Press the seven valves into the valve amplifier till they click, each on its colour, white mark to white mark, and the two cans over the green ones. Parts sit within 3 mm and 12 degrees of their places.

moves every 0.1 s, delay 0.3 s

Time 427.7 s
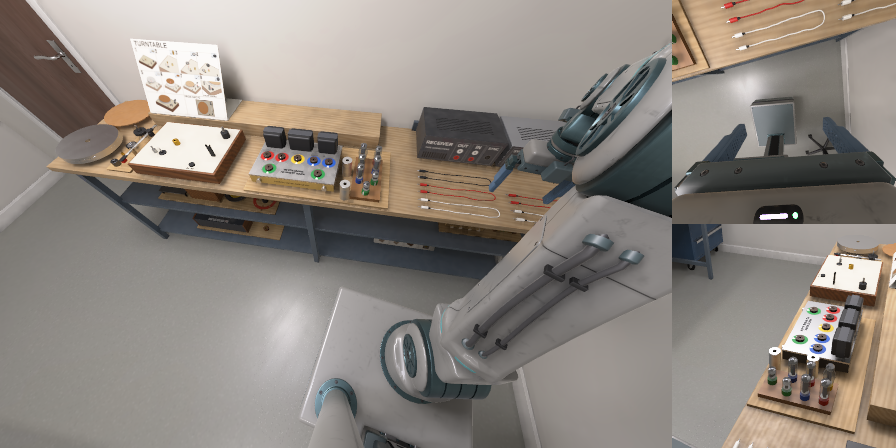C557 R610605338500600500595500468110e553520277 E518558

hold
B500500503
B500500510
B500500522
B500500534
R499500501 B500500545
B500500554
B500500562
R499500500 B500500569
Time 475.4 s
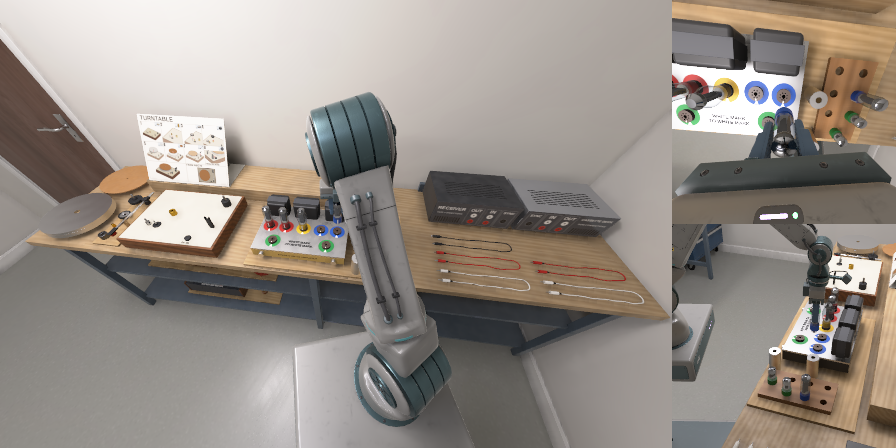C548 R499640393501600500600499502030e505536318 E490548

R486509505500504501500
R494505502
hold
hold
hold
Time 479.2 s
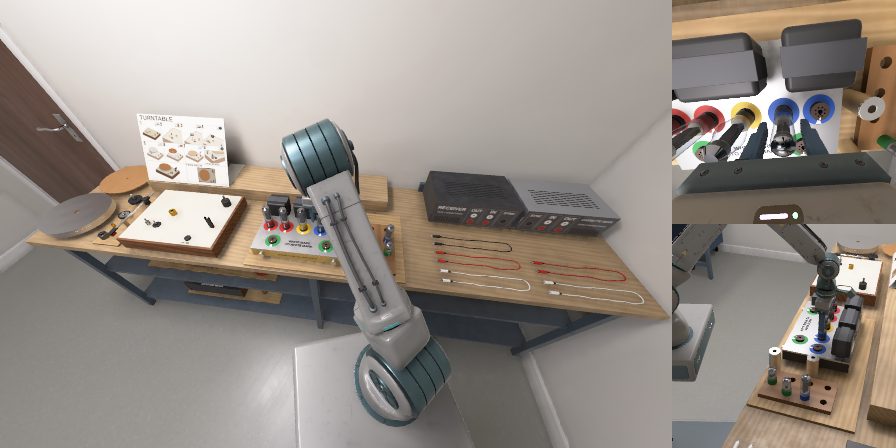C548 R485658398500600500599500486046e493548328 E490548

hold
R500492500
R500483500500500499500
R500470500
R502463500
R513465499500503500500e508485486
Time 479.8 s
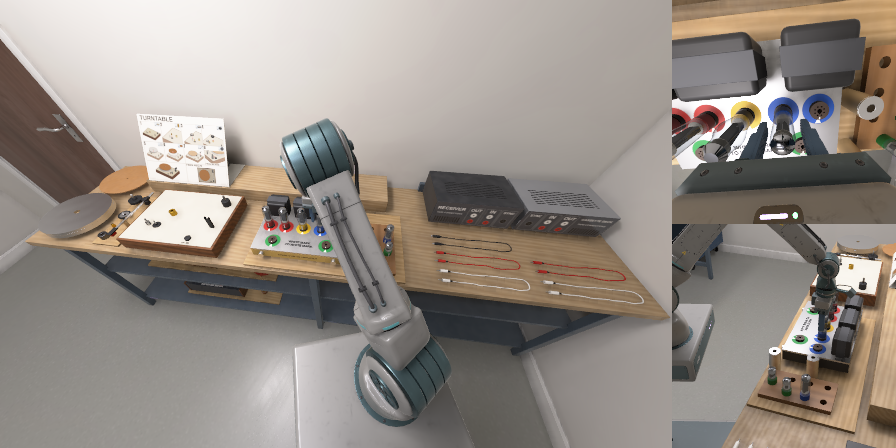C548 R485657398500600500599500486046e494548328 E490548

R526474498500506500500e511487489
R540485497500509500500e515488493
R550493496500511500500e518490496
R555499495500514500500
R556502495500515500500
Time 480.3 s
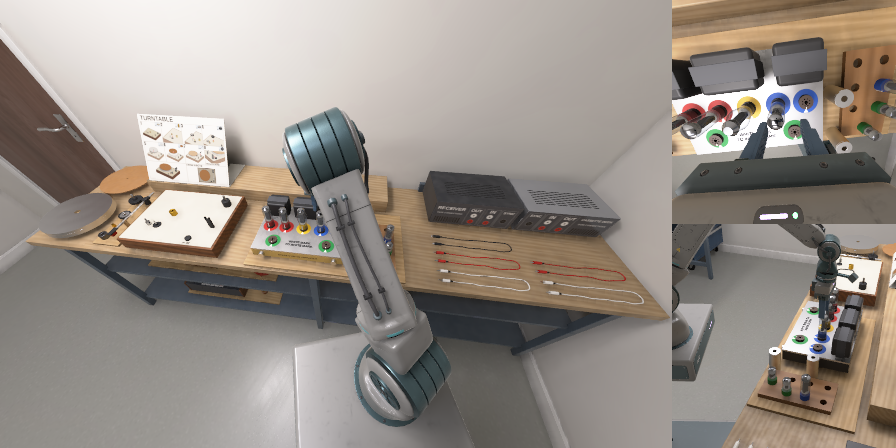C548 R490642398501600501598499482046e497541322 E490548

R555505495500516500500
R555507495500517500500
R554509494500517500500
R554510495500516499500
R552513495500514499500
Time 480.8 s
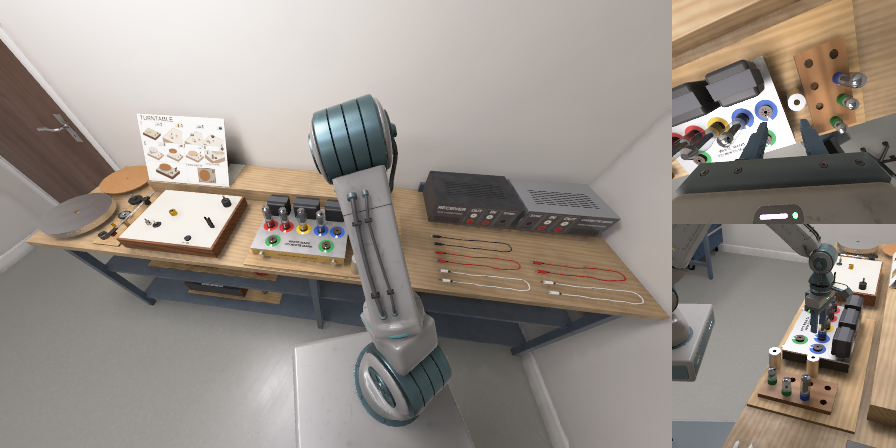C548 R517641395501600501591500460046e506537321 E490548

R548516496500512500500
R540518496500510500500
R531518497500507499500
R519515498500505499500
R510512499
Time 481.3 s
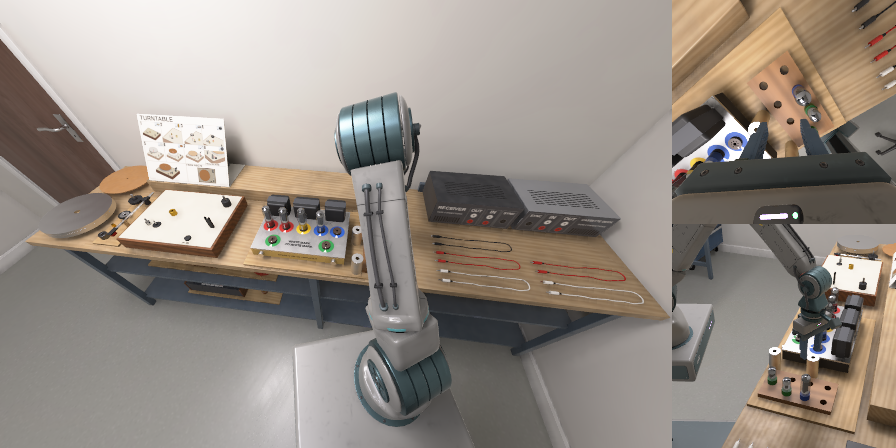C548 R543647393501600500578500437046e515539327 E490548

hold
R501503500
R500500500
R500500500
R499501500
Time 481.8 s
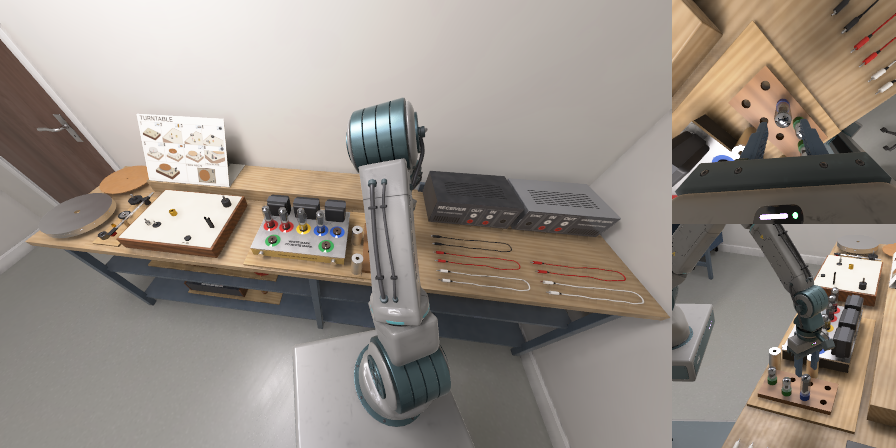C548 R552654392501600500572499431046e518542331 E490548

R499511500500499501500
R498522500e499510512
R499532500500499501500
R499535500
R500530499
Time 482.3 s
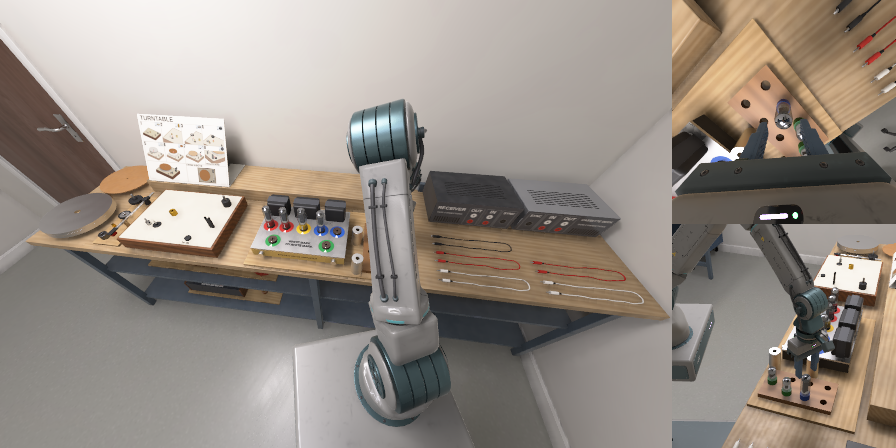C548 R552657392501600500573500432046e519542332 E490548

R501520499
R500509500
hold
R500500500
R500500500500500500473
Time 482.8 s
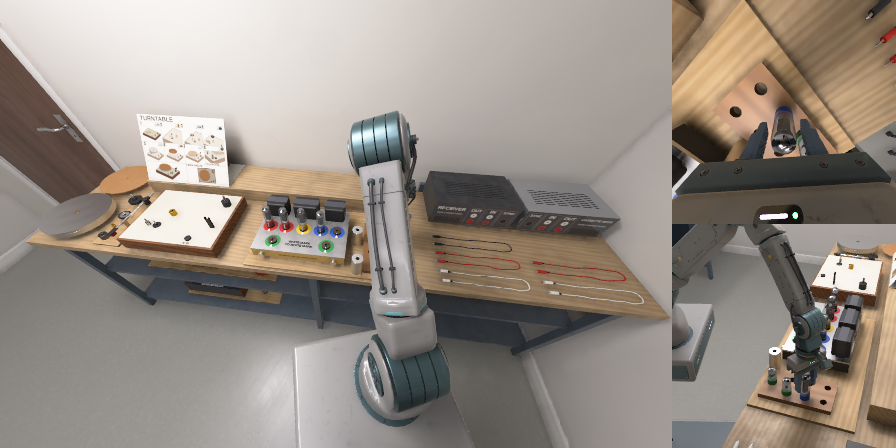C548 R552671392500600500573500432046e519549340 E490548

hold
hold
hold
hold
hold
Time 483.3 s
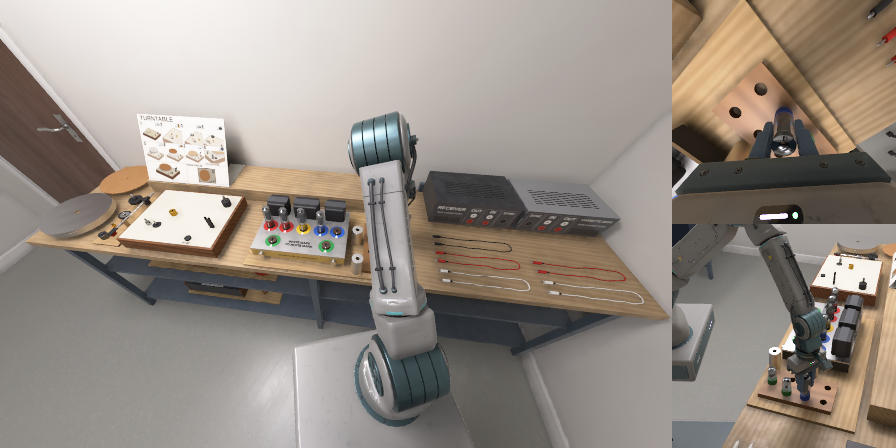C548 R552671392500600500574500432030e520550340 E490548

R500495500
R500489500
R500478500
R499469500500499500500
R494460501500496500500
R487454501500492500500
R474457502500488500500
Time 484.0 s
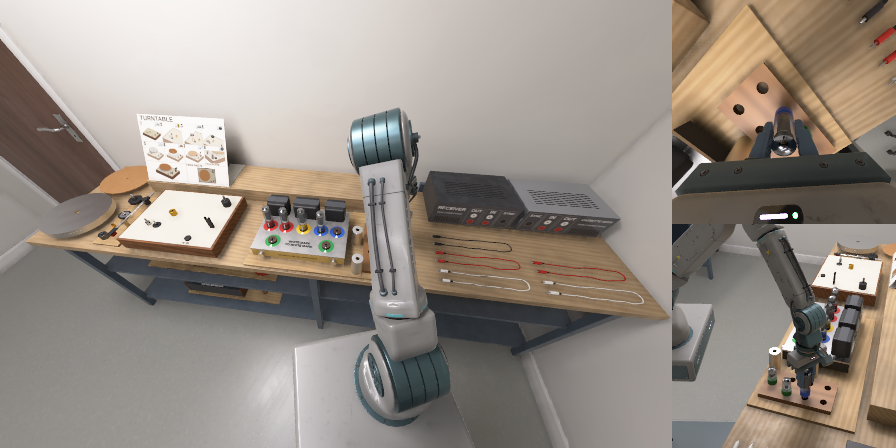C548 R552665392500600500574500432030e519548338 E490548

R463465503500485500500
R454476504500483500500
R451483505500482500500
R450489504500482500500e483498490
R448494504499482500500
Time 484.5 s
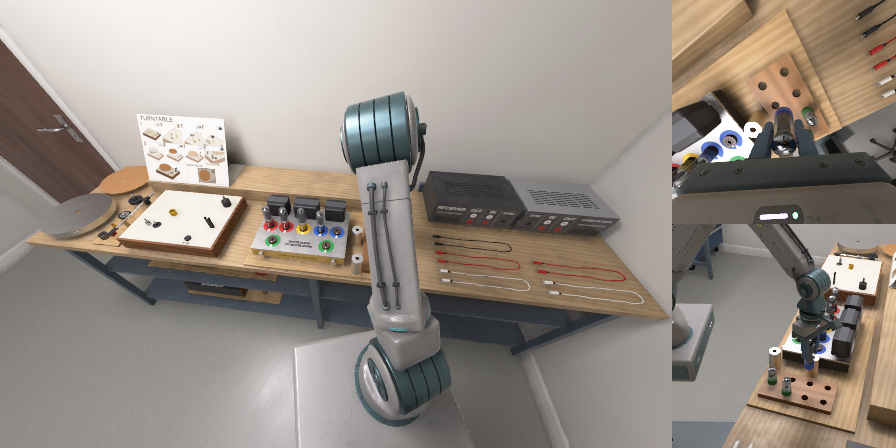C548 R540645393500600501585500447030e516538326 E490548

R448499504500483500500
R451503504500485500500
R459505504500489500500
R467507503500492500500
R477508502500495501500
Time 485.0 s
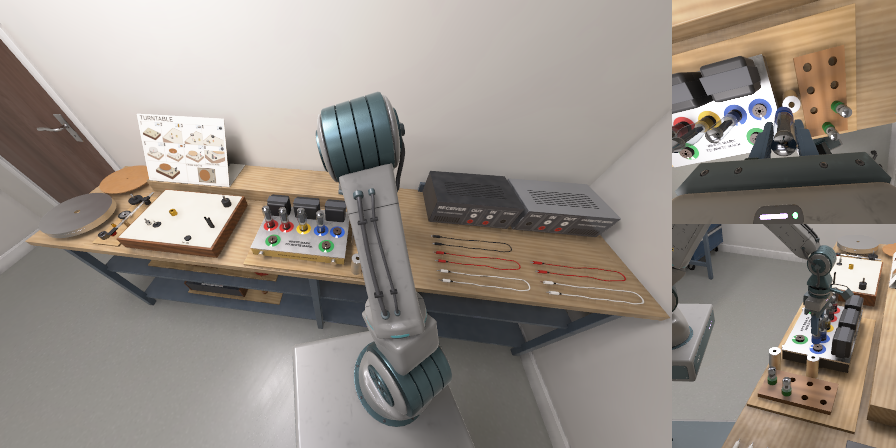C548 R515641395501600501597500475030e508537321 E490548

R488508501500497501500
R495505500
hold
hold
hold
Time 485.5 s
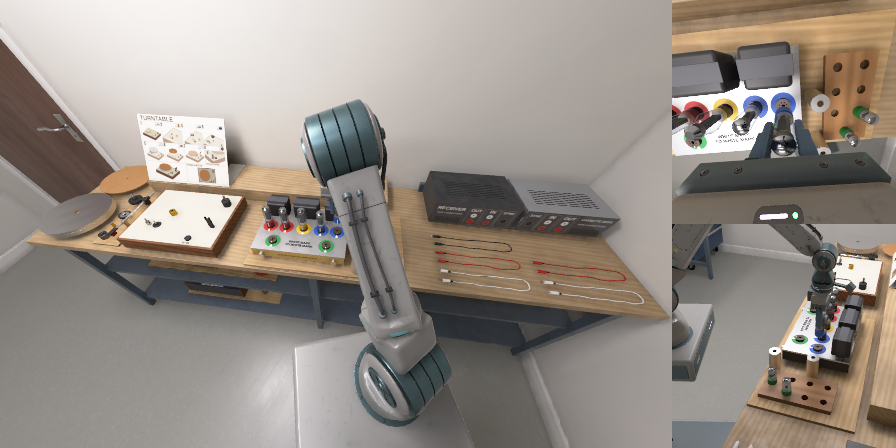C548 R502645396500600500599500486030e503539322 E490548

R501506500
R501513500499500500500
R500518500
R500518500499500500500
R500516499499500500500
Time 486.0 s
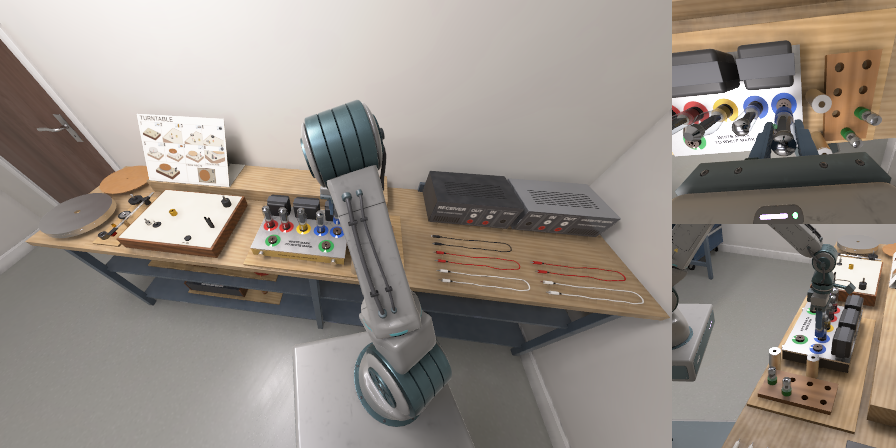C548 R502647396500600501599500486030e502540323 E490548

R500514499
R500510500
R500507500
hold
hold
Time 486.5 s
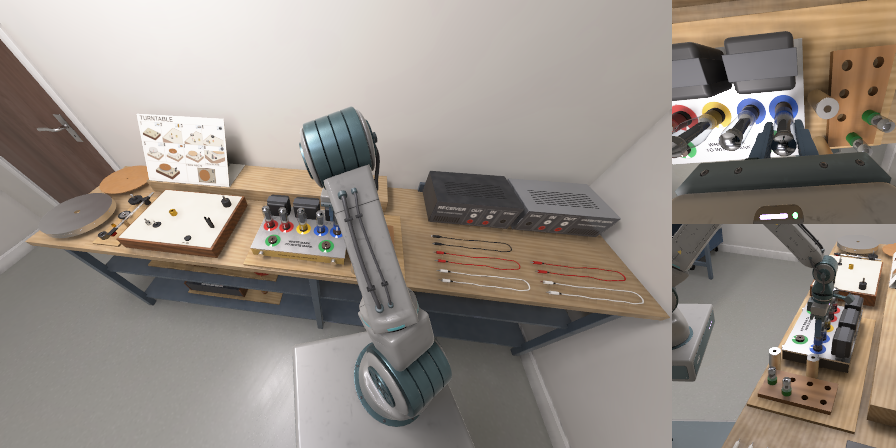C548 R501655396500600498599500486030e501543327 E490548

hold
R501504500
R501507500
R501510500
R501510500
R500511499500500499500
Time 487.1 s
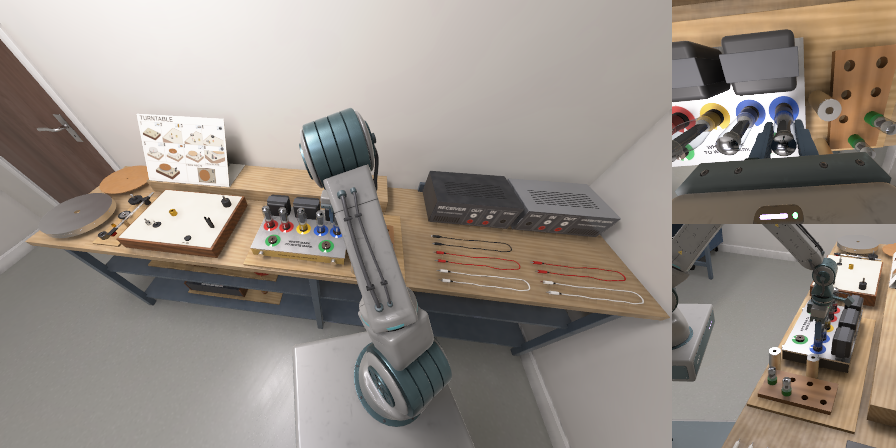C548 R501657396500600499599500487030e501544328 E490548

R500514500
R501514500
R501514500
R501509500
R501503500
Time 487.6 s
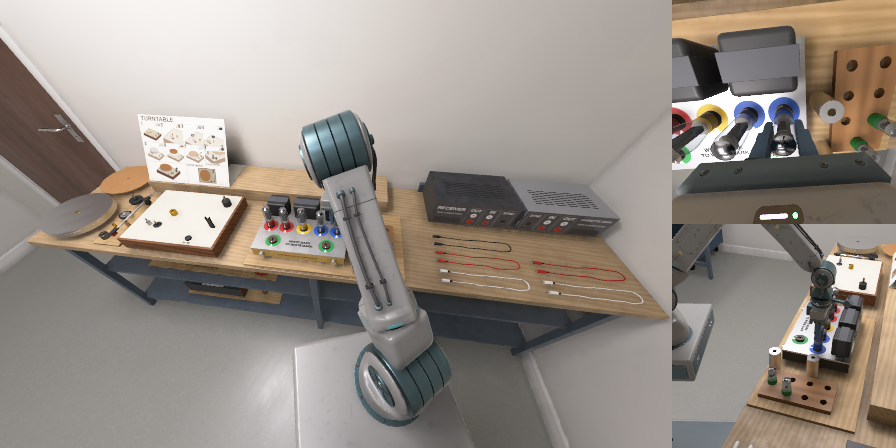C547 R501659397500600500599500487030e500545330 E490548

R501500500
R501498500
R501497500
hold
hold
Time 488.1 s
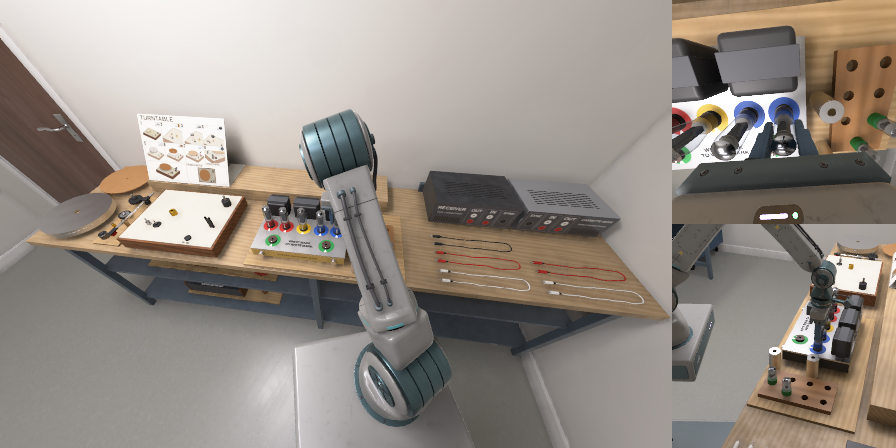C548 R501658396500600500599500487030e501545329 E490548

R501498500499500500516
hold
hold
R500500500
hold
hold
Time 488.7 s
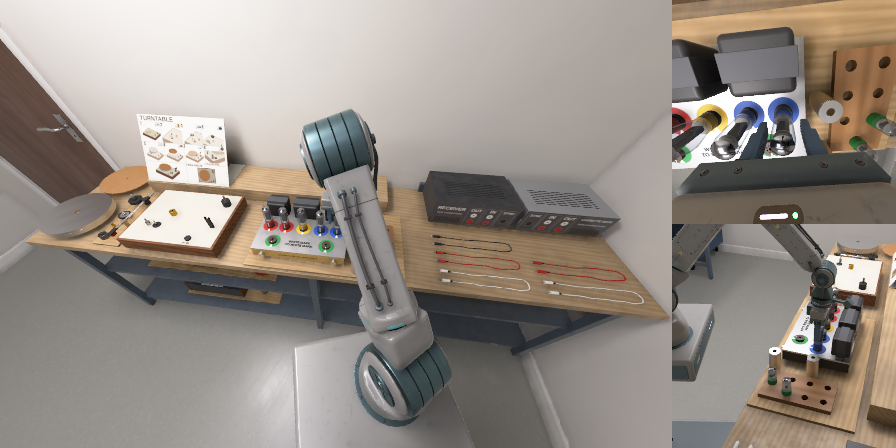C548 R502658396500600499599500487046e501545329 E490548

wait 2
R500492500
R500483500501500500500
R500470500502500499500
R501464499e502486481
R507467494501502500500e505485481
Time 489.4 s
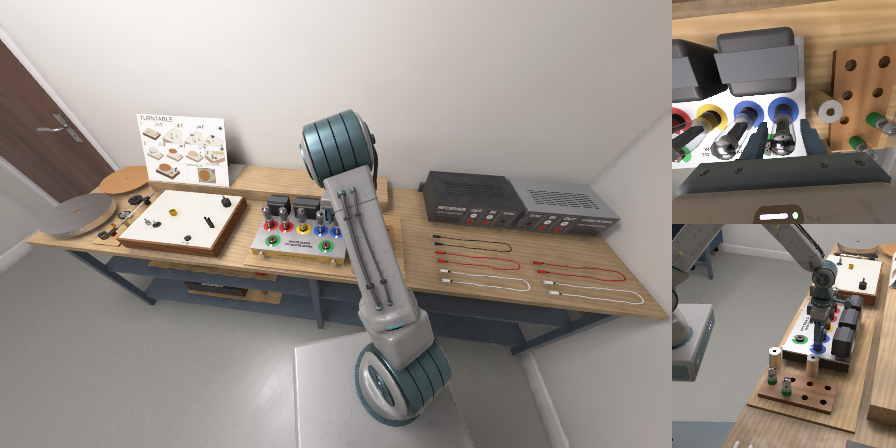C548 R502657396500600499599500487046e501544328 E490548

R516477487500505500500
R528490477500509500500
R536500470500512500500
R541508466500515500500
R541512467500516500500
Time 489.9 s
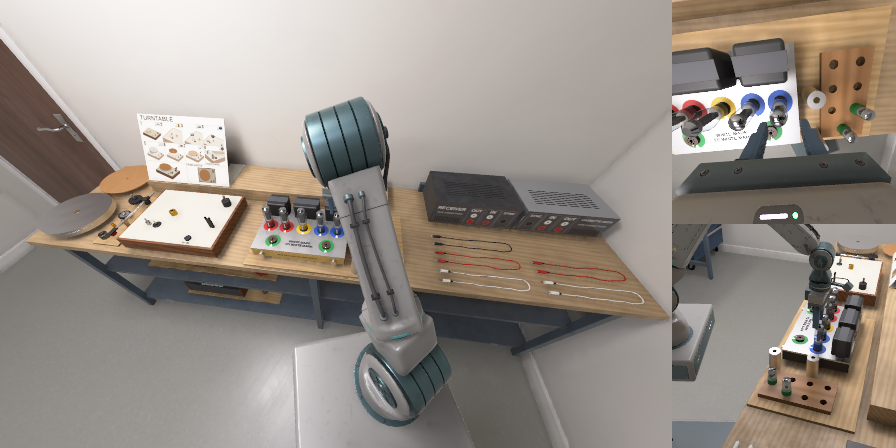C548 R505643394501600501599499484046e504537319 E490548

R540517467500517500500
R539519468499517500500
R537522469499516499500
R534524472500514499500
R527524477500510499500
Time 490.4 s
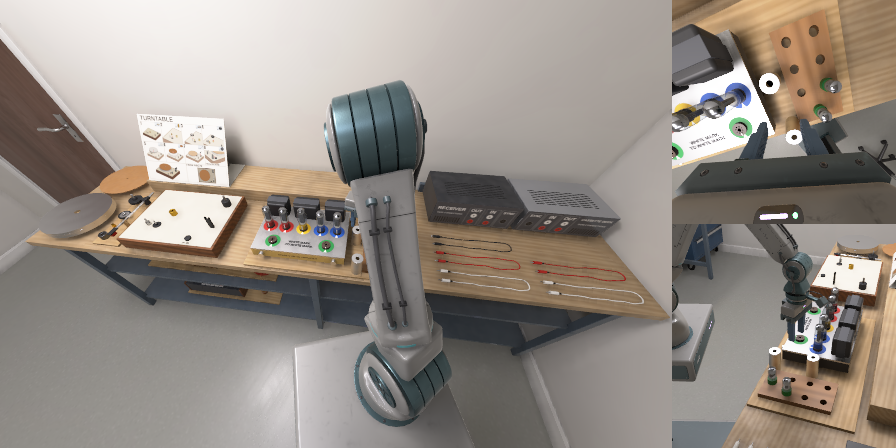C548 R524647378500600501591500459046e511531312 E490548

R521522484500507500500
R512518491500505500500
R506514495
R502507498
hold
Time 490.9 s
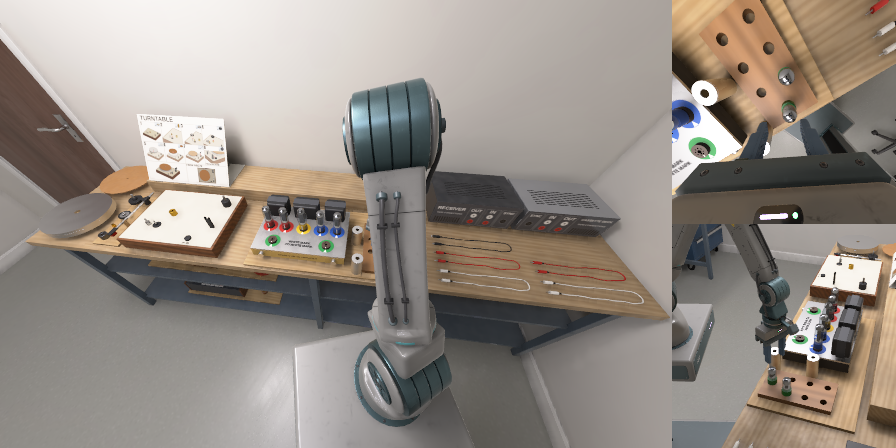C548 R539658365501600501580500441046e516531315 E490548

hold
R498509500
R497519499499500500500
R498528499
R500530500
